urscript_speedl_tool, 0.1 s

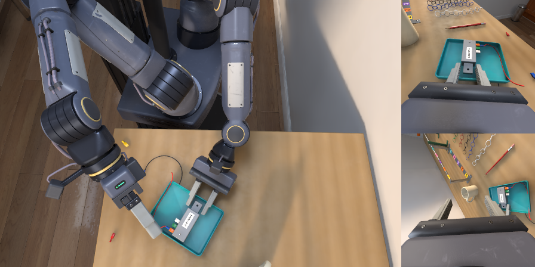R -109 559 59, 46 63 -62, -45 77 45, 79. L -22 789 120, -44 53 -73, -86 0 51, 36. Camera 1661, -2 92 38, 100 2 0

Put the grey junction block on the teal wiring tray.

speedl(in_tool([0.000, 0.000, 0.000, 0.00, 0.00, 0.00]), a=5) # right
rq_move(72) # right
speedl(in_tool([0.003, 0.000, -0.013, 0.00, 0.00, 0.00]), a=5) # left
rq_move(171) # left
